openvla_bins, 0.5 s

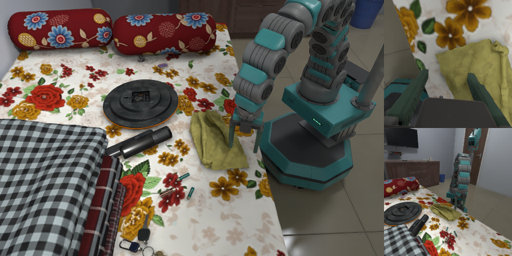R 159 56 929, 1 71 70, -96 -20 22, 66. Camera 771, -1 -71 -70

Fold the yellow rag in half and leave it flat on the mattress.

129 133 131 128 174 175 162
